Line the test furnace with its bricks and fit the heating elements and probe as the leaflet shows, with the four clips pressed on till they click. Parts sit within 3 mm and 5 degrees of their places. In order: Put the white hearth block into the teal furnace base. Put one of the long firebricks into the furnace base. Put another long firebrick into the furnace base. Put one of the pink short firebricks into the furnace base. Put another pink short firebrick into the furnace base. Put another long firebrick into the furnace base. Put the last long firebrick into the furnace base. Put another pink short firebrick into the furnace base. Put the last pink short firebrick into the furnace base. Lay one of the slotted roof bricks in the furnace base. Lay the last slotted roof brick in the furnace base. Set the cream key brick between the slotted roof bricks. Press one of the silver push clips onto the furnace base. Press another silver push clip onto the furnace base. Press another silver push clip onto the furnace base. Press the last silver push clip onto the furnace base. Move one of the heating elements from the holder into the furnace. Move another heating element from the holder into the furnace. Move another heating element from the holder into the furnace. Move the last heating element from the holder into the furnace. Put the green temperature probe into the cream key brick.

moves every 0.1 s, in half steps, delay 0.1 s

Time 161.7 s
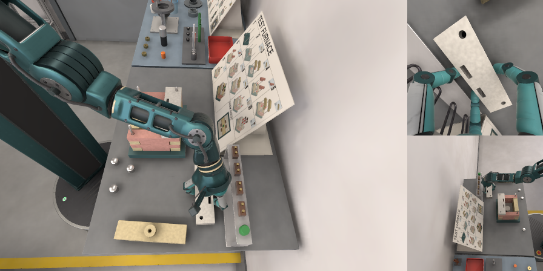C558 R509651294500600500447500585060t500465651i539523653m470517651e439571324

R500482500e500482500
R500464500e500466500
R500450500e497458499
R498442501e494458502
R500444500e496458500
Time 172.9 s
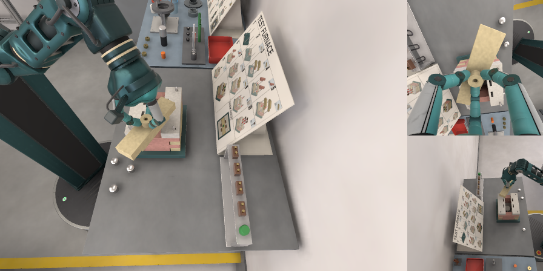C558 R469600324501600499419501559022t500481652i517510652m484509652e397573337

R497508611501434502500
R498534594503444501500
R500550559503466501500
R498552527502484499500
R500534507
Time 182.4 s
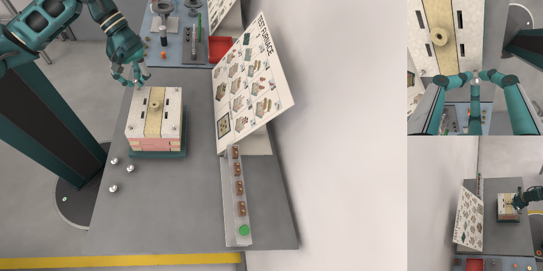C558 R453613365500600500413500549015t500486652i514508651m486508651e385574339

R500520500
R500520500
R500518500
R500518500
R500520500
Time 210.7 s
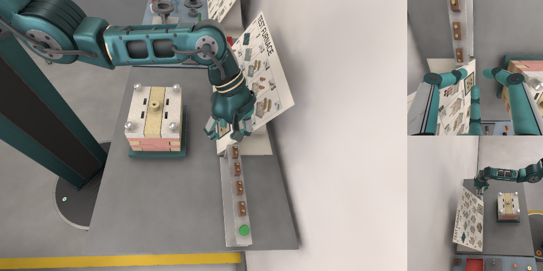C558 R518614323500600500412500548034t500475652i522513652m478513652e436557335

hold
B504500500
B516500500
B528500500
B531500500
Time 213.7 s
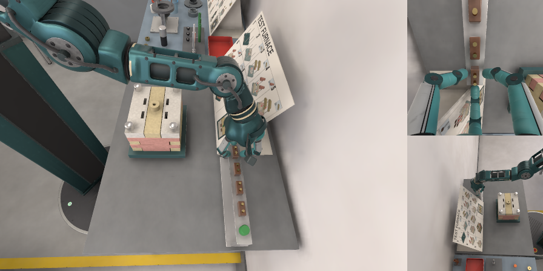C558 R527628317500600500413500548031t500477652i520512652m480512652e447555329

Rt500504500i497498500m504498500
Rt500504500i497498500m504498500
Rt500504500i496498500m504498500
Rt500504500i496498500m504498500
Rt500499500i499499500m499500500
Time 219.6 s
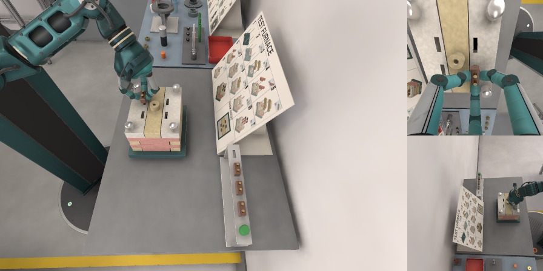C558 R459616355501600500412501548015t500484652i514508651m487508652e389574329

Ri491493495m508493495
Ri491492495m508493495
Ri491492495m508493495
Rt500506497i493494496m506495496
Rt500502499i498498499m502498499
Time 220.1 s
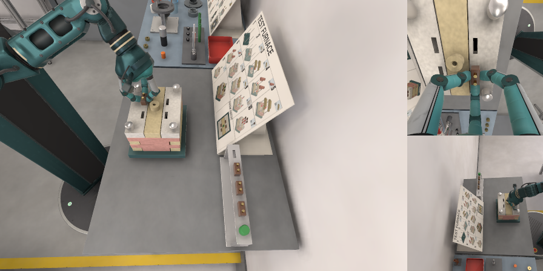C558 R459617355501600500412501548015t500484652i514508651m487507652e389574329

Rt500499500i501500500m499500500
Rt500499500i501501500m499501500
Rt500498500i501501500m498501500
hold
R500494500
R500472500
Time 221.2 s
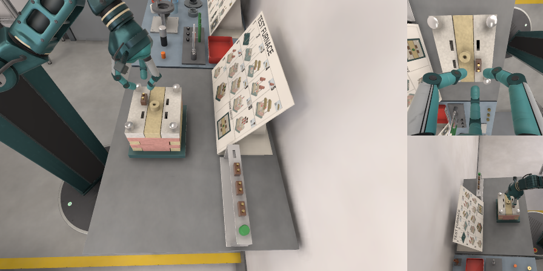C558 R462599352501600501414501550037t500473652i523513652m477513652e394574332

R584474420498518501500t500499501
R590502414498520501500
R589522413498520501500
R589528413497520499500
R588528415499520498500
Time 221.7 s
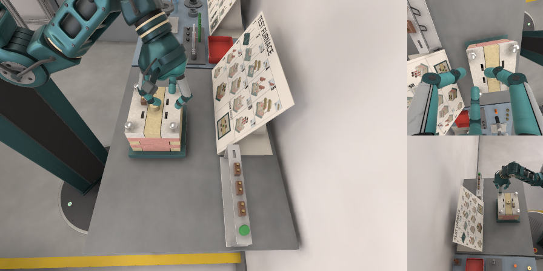C558 R486597330500600501424499565040t500472653i524514653m476514653e416571334

R590528414499520498500
R590530414499520498500
R591530416499520498500
R591530416499520498500
R589530417498520497500
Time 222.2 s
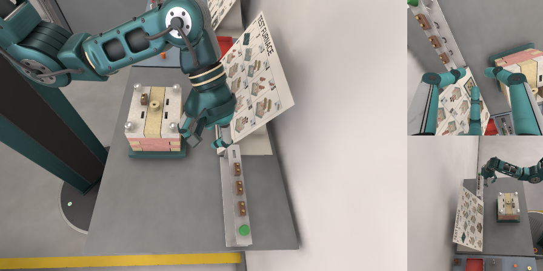C558 R507603310499600501435499576040t500472653i524514653m476514653e431566329

R586528419498518497500
R580526425499518498500
R566522439497514499500
R548518456496510498500
R525510479498506497500
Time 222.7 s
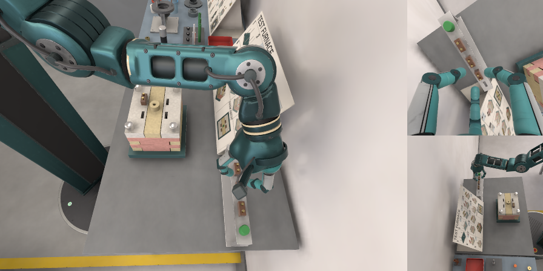C558 R528610290499600500448500585040t500472653i524514653m476514653e454548319

R508504495
hold
hold
hold
hold
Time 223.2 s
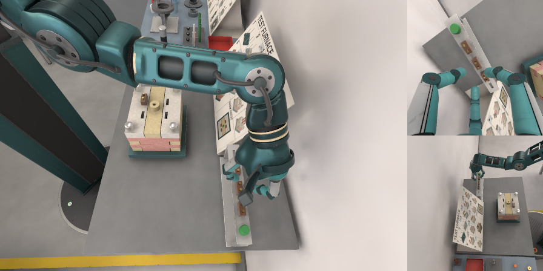C558 R529610290500600500449501586040t500472653i524514653m476514653e455547319

R500506500
R500518500e500518500
R500532500e500536500
R500542500e500548500
R500538500e500540500
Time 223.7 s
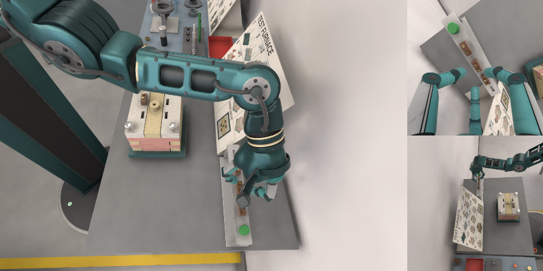C558 R529616290500600500449501586040t500472653i524514653m476514653e455552319

R500524500e500526500
hold
hold
hold
hold
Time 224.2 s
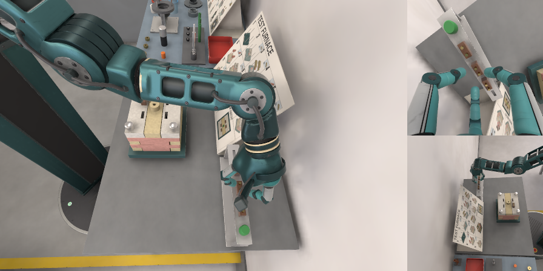C558 R529619290500600500449501586040t500472653i524514653m476514653e455556319

hold
R500520500
R500540500
R499548498501500502500
R502542499
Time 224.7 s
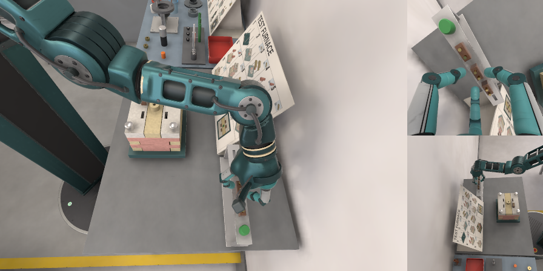C558 R529626290500600500449500586040t500472653i524514653m476514653e457554318

R502526499
hold
hold
Rt500504500i497498500m503498500
Rt500506500i495497500m505497500
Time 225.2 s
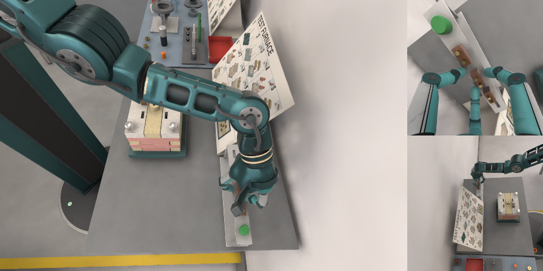C558 R529629290500600500449500586040t500472653i524514653m476514653e458552318

Rt500506500i495497500
Rt500506500i495497500m505497500
Rt500506500i495497500m505497500
Rt500506500i495497500m505497500
Rt500501499i499499499m505497499
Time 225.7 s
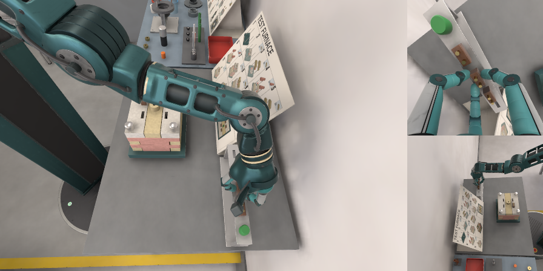C558 R529629290500600500449500586023t500481653i518510653m483510653e458552318

Rt500503498i495497497m504498498
Rt500507497i490494495m507496496
Rt500510496i486492494m511494494
Rt500509496i486492493m511494494
hold
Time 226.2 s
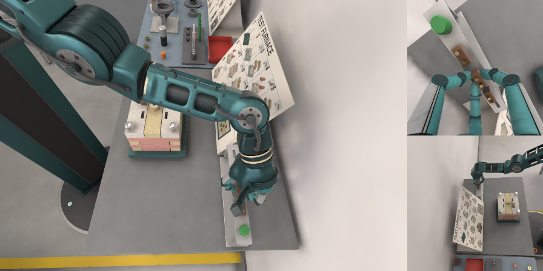C558 R529629290500600500449500586016t500486651i518510653m488507651e458552318

hold
R500494500
R500482500e500484500
R500466500e500466500
R502456499e500456500
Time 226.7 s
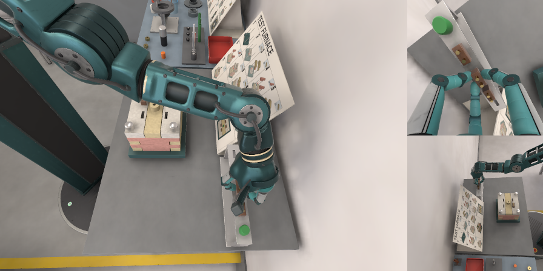C558 R529626290499600500449500586016t500486651i518510653m488507651e458552318

R500460500e500458500
R500474500e500470500
R500490500e500486500
hold
hold
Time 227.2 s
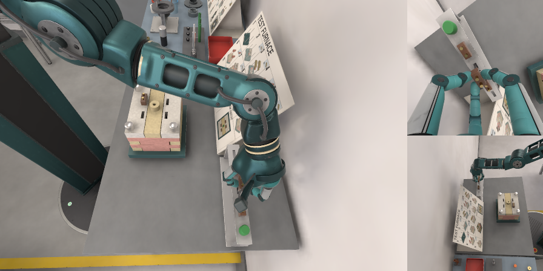C558 R529620290499600500449500586016t500486651i518510653m488507651e458543318

hold
hold
R500474500
R500448500
R500430500
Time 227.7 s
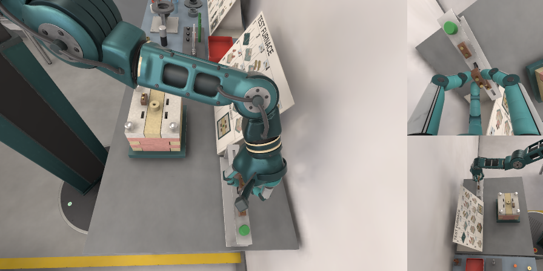C558 R529616289500600500449500586016t500486651i518510653m488507651e458544318

R497424502
R492408510
R481400522
R463404538
R444418557
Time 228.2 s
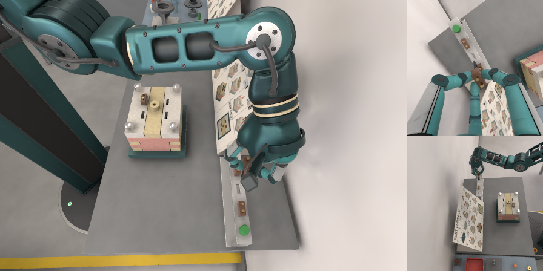C558 R526594292500600500449500586016t500486651i518510653m488507651e454548320

R427446575
R418468583501500502500
R414488588
R414498588
R414502588501500502500
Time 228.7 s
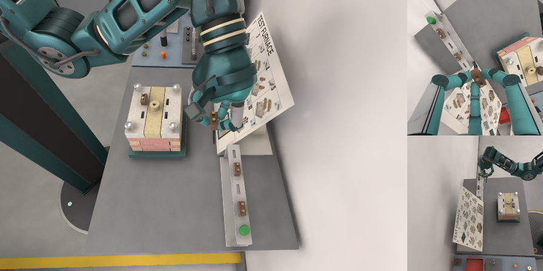C558 R507584312501600500449501586016t500486651i518510653m488507651e442559329

R415502590500500500500
R421502595500500496500
R426506597500500493500
R432528579501500497500
R439552557502500506500
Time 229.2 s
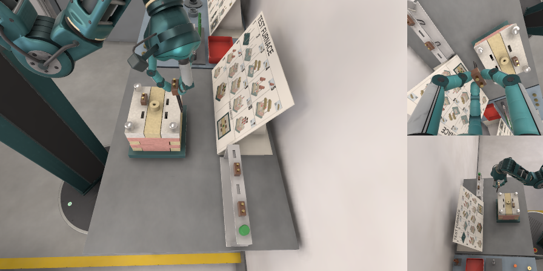C558 R484586337506600500449503586016t500486651i518510653m488507651e422569339

R457560530501500509500
R475554513501500509500
R489532502
R497512499
R500502500
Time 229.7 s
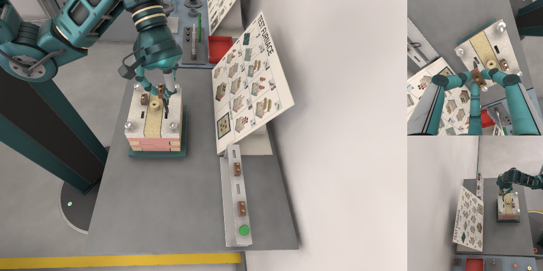C558 R478596340500600500449500586016t500486651i518510653m488507651e414571339

hold
hold
R502500499500500504500
R504504500503498508500
R504506500503498512500
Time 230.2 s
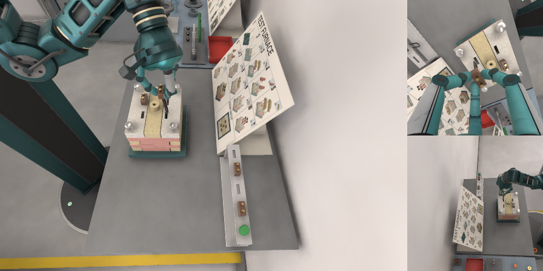C558 R478596341498600501448498586016t500486651i518510653m488507651e416571339

R503508501503498512500
R503512501
R500518500
R500524500
R497530499
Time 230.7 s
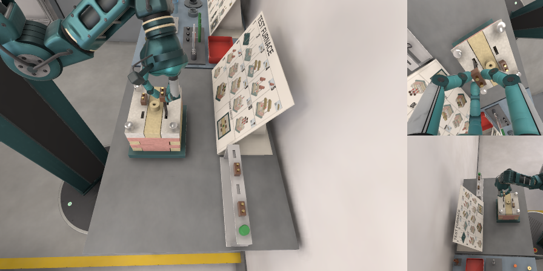C558 R478600341492600502448494585016t500486651i518510653m488507651e417571339

R500546500
R500560500
R500562500
R498556501
R500542500
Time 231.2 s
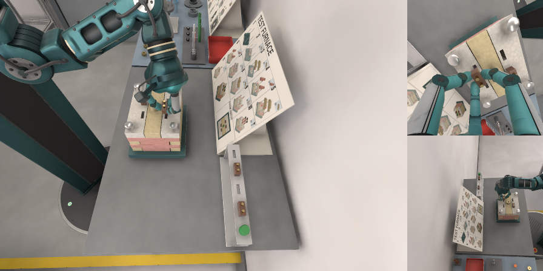C558 R478614341492600502448494585016t500486651i518510653m488507651e412572337

R497528499500500500500
R499512498
R500504500
hold
hold
Rt500504498i487493494m506496497
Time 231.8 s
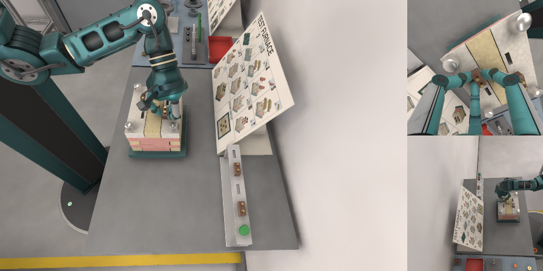C558 R478618341492600502448494585016t500486651i518510653m488507651e411572337

Rt500498500i494496497m500500499
Rt500492501i501500499m493504501
Rt500490502i503502500m491505502
Rt500490502i503502499m491505502
Rt500491502
Rt500492502i501500500
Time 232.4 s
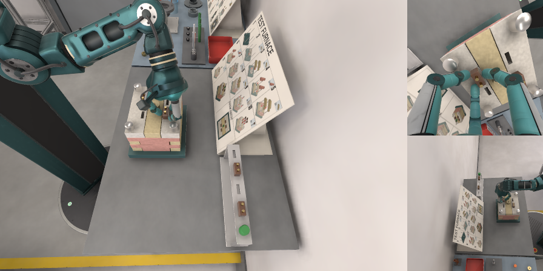C558 R478618341492600502448494585028t500479651i521512653m481511652e411572337

hold
R502488499m498501500
R502462499t500495502m500500501
R510430496499508498500t500499500i501500500m499500500
R520408494498522494500t500502499
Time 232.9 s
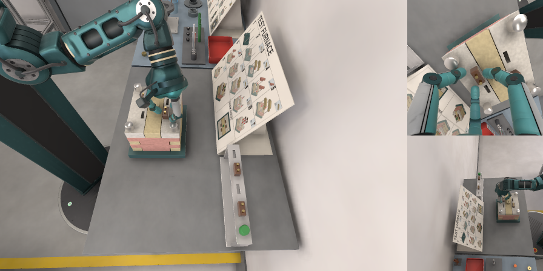C558 R478614341492600502448494585036t500472653i522512653m477513653e412572337

R548414491501540483500t500503499m500500499
R581446486502560470500
R603478480507574462500
R610500475510582460500
R605510471516584462500
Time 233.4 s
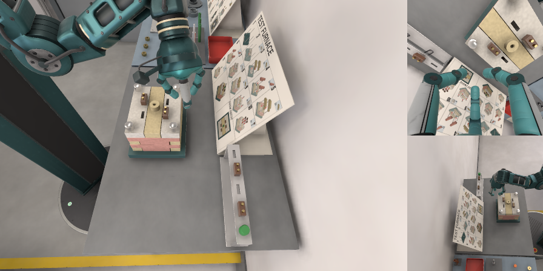C558 R494598338512599503485498599035t500474652i522513653m478513652e426568340

R598514471521584465500
R588516468526584469500
R577520465529584475500
R565524464531586482500
R548526464534586490500
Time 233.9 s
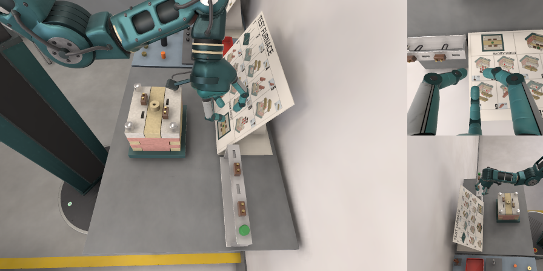C558 R521603330543590500559472576035t500474652i522513653m478513652e444558336

R536526463538586497500
R527526464538586500500
R516522466538586504500
R504518469537584510500
R492514469536586515500
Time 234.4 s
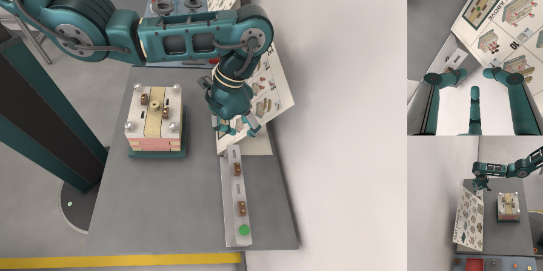C558 R528609322542590497590458511035t500474652i522513653m478513652e454550329

R480512472532586520500
R471510476528584525500
R464506480525584529500
R458502482522586531500
R450500484518586536500
